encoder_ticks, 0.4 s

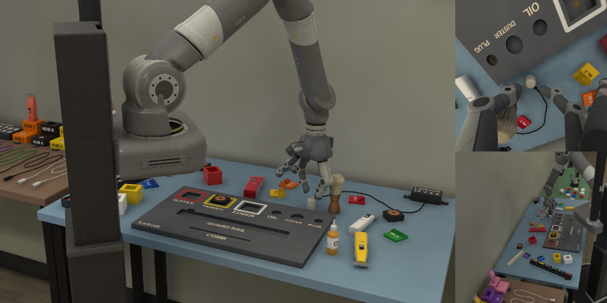R joints -11 47 9 109 -23 29 -80, 541 165 70, 0 0 -100, -25 97 0, 33, tips 0 -29 176, 30 125 157, 0 27 178, -30 125 157. Torso joints 864. Base. Camera -130 -1240 732, 26 90 -33, 96 -28 0
1921,2584,2154,3284,1783,2382,1136,33,0,-29,176,30,125,157,0,27,178,-30,125,157,864,0,0,2048

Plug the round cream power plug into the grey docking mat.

1901,2614,2129,3276,1813,2351,1133,33,0,-29,176,30,125,157,0,27,178,-30,124,157,865,0,0,2048
